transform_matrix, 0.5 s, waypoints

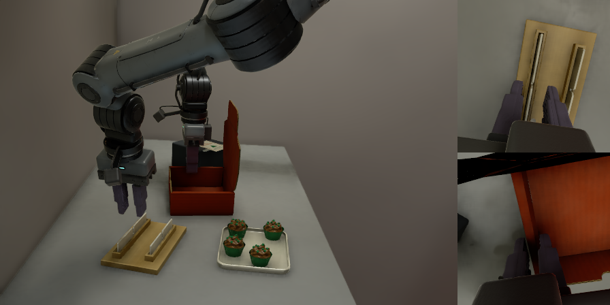R 503 -73 58, 0 0 -100, -45 89 0, 15. L 489 264 86, 3 -26 -97, -99 -11 0, 26. Base. Camera 71 1015 475, 28 -91 -30, -95 -31 6
right matrix: -0.895 -0.447 0.005 0.503 -0.447 0.895 -0.002 -0.073 -0.003 -0.004 -1.000 0.058; gripper: 0.015
left matrix: 0.104 -0.994 0.027 0.489 -0.960 -0.108 -0.259 0.264 0.261 0.001 -0.965 0.086; gripper: 0.026
base: 0.000 0.000 0.000

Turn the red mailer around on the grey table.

right matrix: -0.923 -0.386 0.004 0.497 -0.386 0.923 -0.002 -0.075 -0.003 -0.003 -1.000 0.060; gripper: 0.008
left matrix: 0.104 -0.994 0.029 0.489 -0.960 -0.108 -0.258 0.265 0.259 -0.001 -0.966 0.086
